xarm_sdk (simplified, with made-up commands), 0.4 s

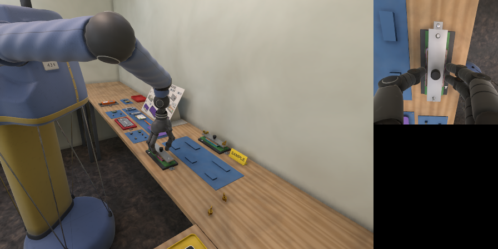R 640 28 858, -1 0 -100, -70 -71 1, 45, tips 0 -34 177, 15 33 178, -15 33 178. Base. Camera 906 -871 1422, -14 90 -41, 98 17 5
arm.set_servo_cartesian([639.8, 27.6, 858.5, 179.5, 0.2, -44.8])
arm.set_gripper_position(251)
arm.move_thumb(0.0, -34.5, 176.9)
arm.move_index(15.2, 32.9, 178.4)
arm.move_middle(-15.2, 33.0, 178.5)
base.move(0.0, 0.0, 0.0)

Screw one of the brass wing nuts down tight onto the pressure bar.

arm.set_servo_cartesian([676.6, 2.3, 908.0, 179.2, 0.1, -48.4])
arm.set_gripper_position(67)
arm.move_thumb(0.0, -13.9, 172.9)
arm.move_index(15.2, 14.7, 175.5)
arm.move_middle(-15.2, 14.7, 175.6)
